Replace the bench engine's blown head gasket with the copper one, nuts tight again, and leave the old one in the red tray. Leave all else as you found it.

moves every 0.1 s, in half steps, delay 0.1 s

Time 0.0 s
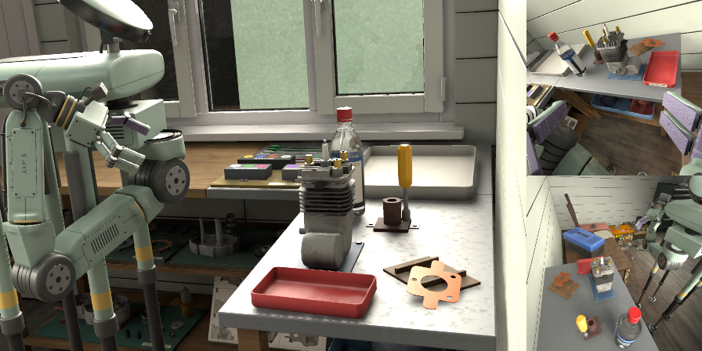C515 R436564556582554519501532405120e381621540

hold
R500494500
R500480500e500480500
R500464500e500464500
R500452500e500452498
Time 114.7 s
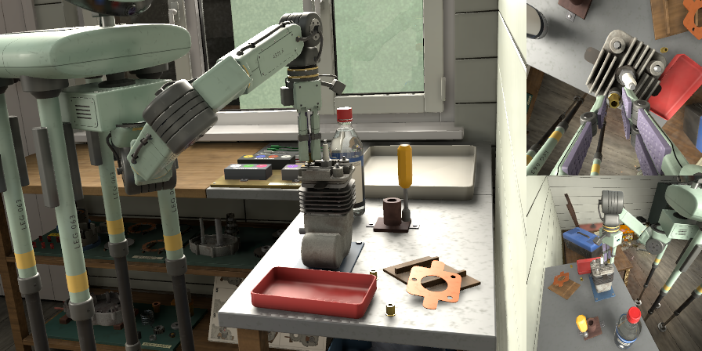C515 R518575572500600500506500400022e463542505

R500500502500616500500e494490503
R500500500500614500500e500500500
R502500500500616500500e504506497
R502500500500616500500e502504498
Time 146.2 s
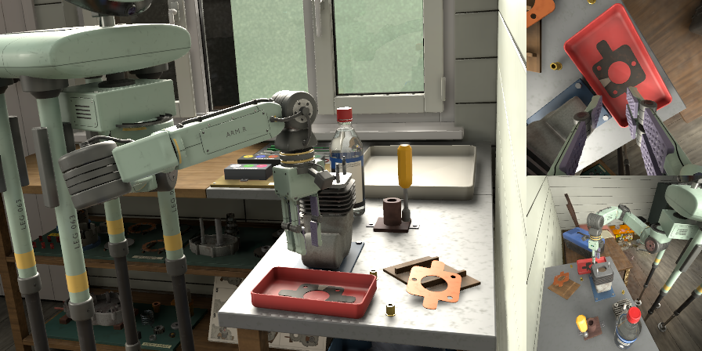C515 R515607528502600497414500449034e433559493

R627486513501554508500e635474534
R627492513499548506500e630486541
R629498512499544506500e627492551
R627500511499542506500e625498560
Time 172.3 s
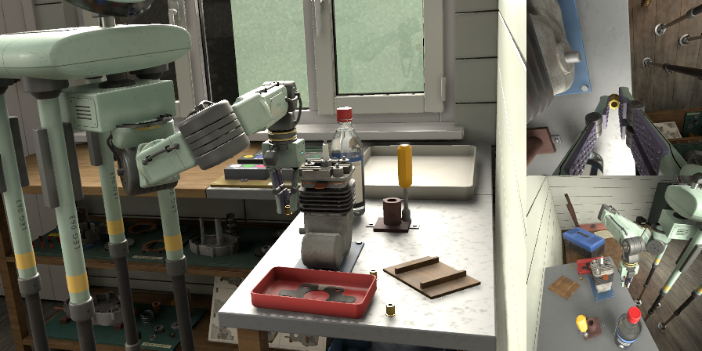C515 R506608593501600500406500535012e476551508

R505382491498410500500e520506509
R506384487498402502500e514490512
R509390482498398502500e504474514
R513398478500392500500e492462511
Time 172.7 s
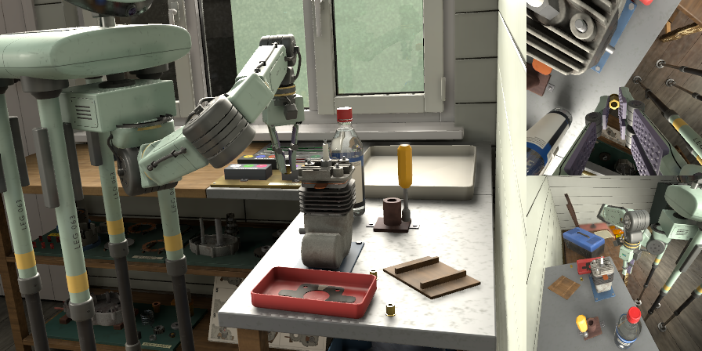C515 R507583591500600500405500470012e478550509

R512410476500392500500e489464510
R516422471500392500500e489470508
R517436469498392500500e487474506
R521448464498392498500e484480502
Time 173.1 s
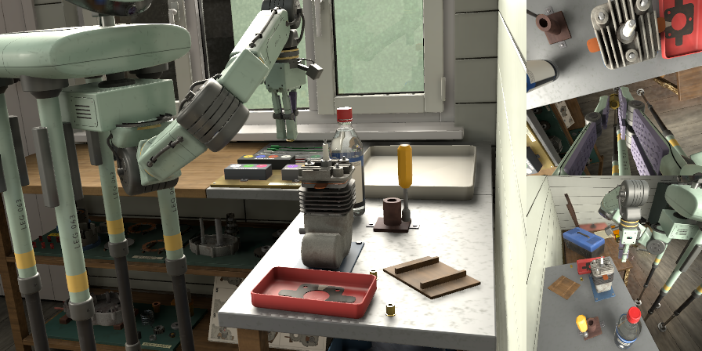C515 R510565586500600501453501412012e476543511

R520460462500394498500e484486499
R524474456500392500500e478492491
R525492452500392500500e474496488
R522524456500402498500e483520480
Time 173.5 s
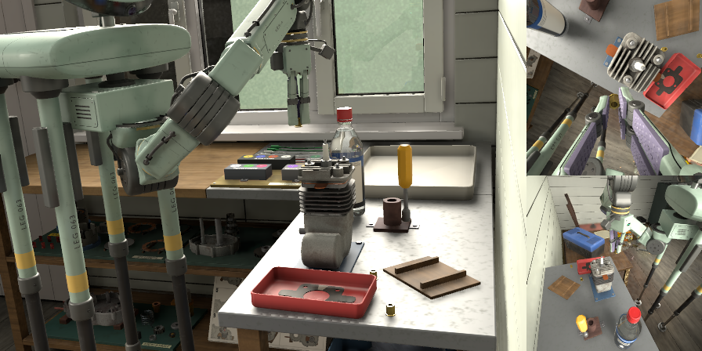C515 R514558577500600501528501404012e472540511

R517550467500414498500e499542478
R511560482498446500500e503544479
R505556495e502534486
R500546500500496500500e498526488
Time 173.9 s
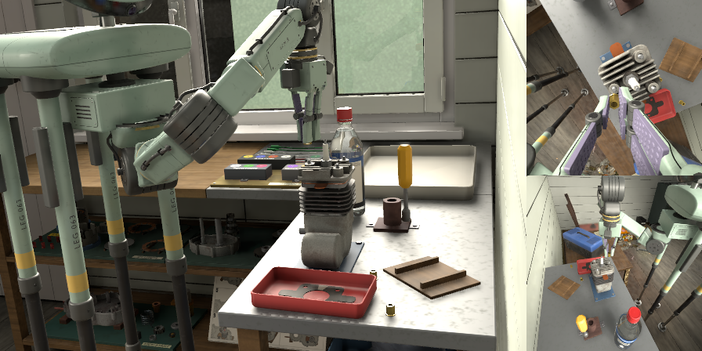C515 R518567571500600500571500430012e471547506

R498532500
R498518500
hold
hold
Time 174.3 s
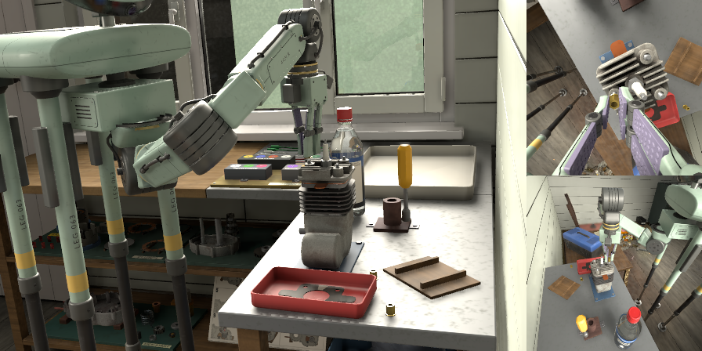C515 R517573571500600500572500430012e470551505

hold
R502502500
R504504501
R504506501
R502506500
R500508500
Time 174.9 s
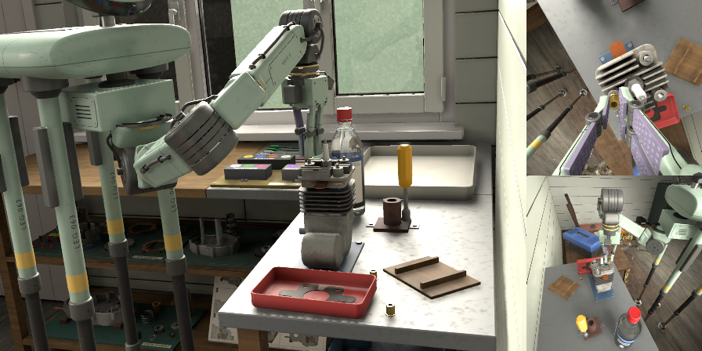C515 R518574572500600500571500430012e471551505

R500508500500506500500
R502506500500532500500e484480500
R502502500500564500500
R502502500500592498500e462450504
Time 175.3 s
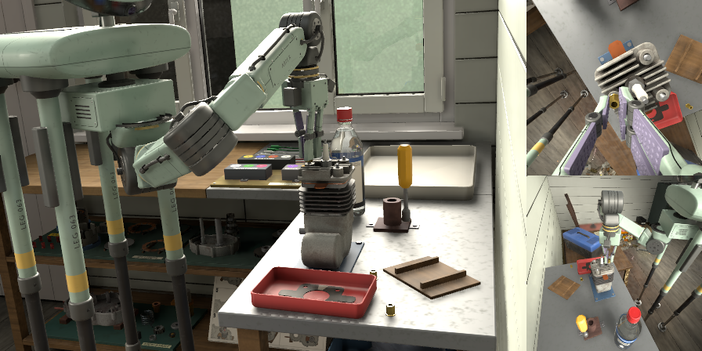C515 R518575572500600500565501424012e470551504

R502502500498608500500e455440507
R502502498498618500500
R502502498500618500500e469460509
R502502498500618498500e484482504
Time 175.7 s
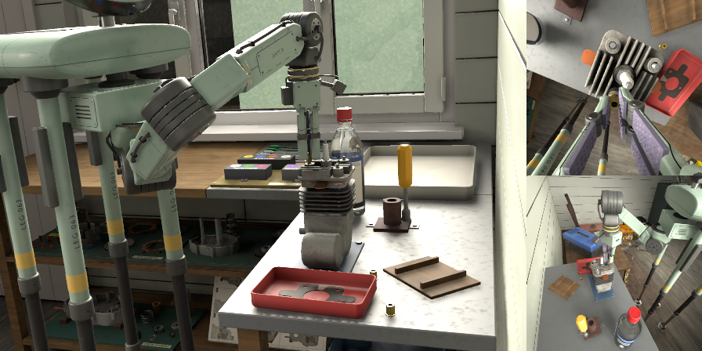C515 R518575572500600500499500400012e462539506

R502502498498616500500e500500500
R502502498500616500500e502502500
R502502498500618500500e498498500
R500502498500616500500e498498500
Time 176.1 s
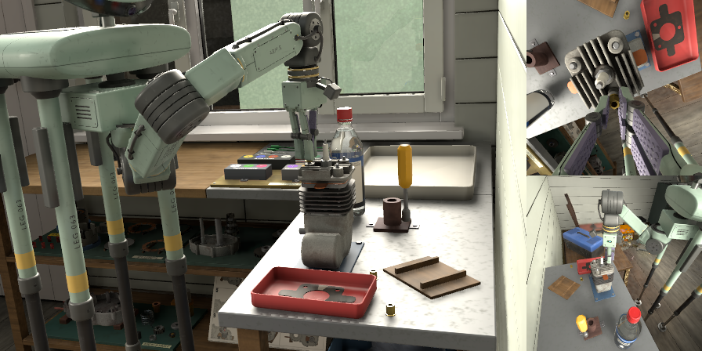C515 R518575572500600501419501442012e460537506

R500502498498618500500e498498500
R500502498500618500500e504504499
R500502498500616500500e502502500
R500502498500616500500e498498500
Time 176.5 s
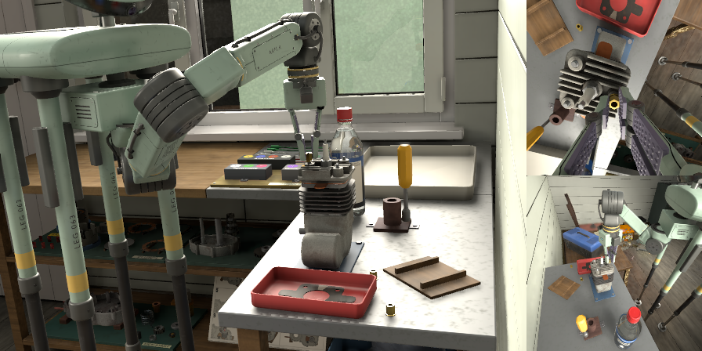C515 R518575572501600500401501512012e460537506

R500502498500610500500e500502500
R500502498500584502500
R500502498500560502500e494492503
R500502498500544500500e500500500
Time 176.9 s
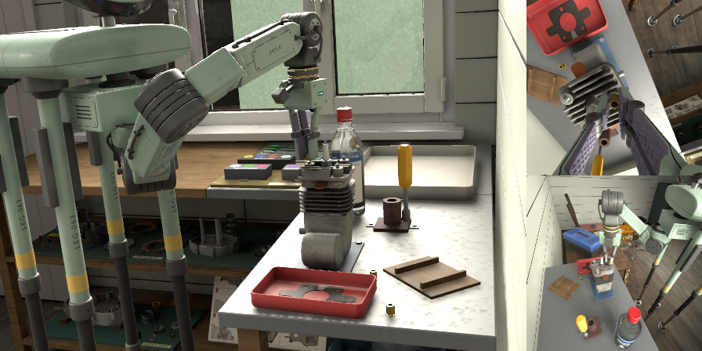C515 R518575572500600500434500576012e460537506

R500502498500540500500e506510497
R500502498500540500500
R500502498500544500500e504506497
R500502498500570500500e504504497
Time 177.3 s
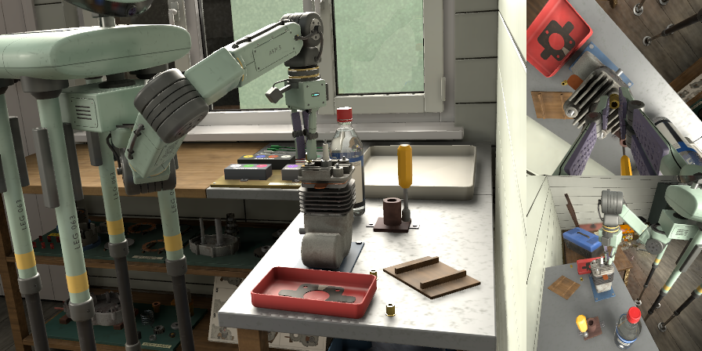C515 R518575572500600500460500592012e460537507

R500502498500598500500e500500500
R500502500500610500500e498498500
R500502500500614500500e500500500
R500502500500616500500e504506497
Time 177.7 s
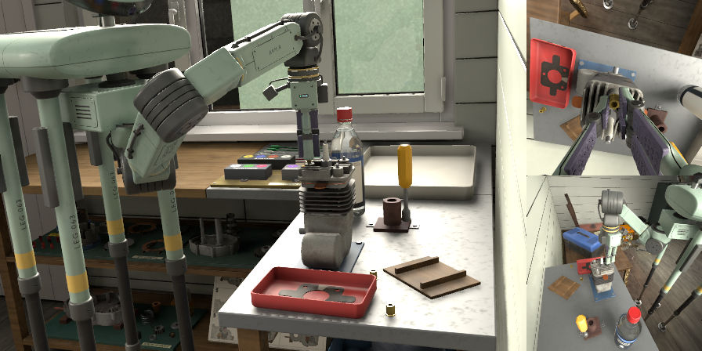C515 R518575572500600500521500598012e460537506

R500502500500616500500e500502500
R500502500500614500500e496498501
R500502500500616500500e498500498
R500502500500616500500e492490501
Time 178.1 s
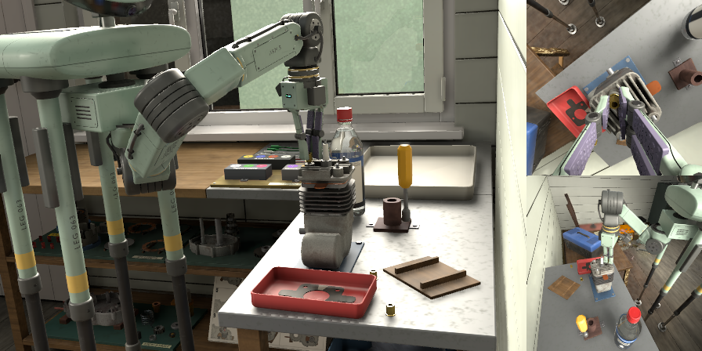C515 R518575572500600500587500550012e460537506

R500502500500608500500e492490501
R500502500500572500500
hold
hold
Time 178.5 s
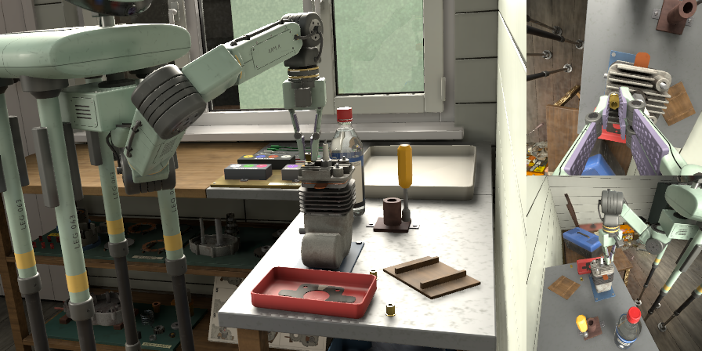C515 R518575572500600500598500482012e459535507

hold
R502502500500482500510
R500502502500460500507
R500502502500428500500
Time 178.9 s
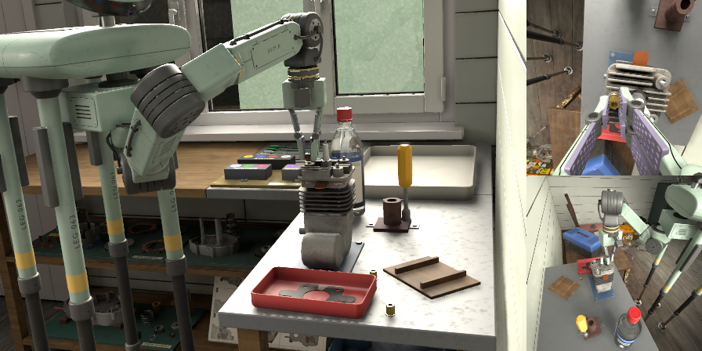C515 R518575572500600500599500483013e459536507

R498500502500400500500
R498500502500388500500e533546491
R500500500500384500500e518524497
R500500500500384500500e506508499
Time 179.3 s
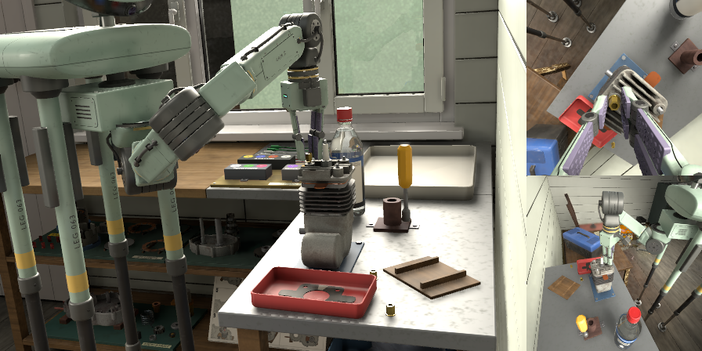C515 R518576572500600500589500546019e466545505

R500500498500384500500e498498500
R500500498500384500500e492490501
R500500498498386500500e494492501
R500500500498386500500e500500500
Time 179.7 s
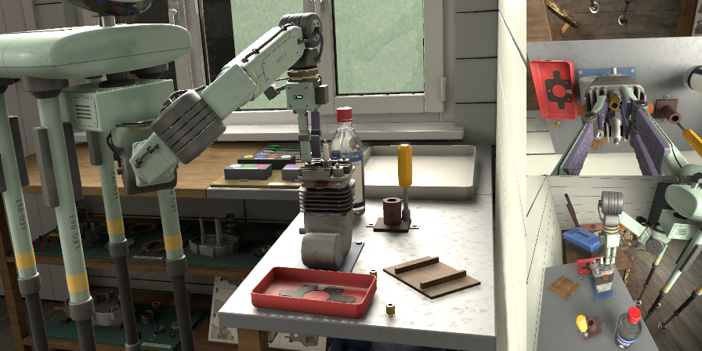C515 R518576572500600500526500597020e466546504

R500500500500384500500e504506499
R500500500500384500500e500500500
R502500500500386500500e498496500
R500500500500386500500e502500502
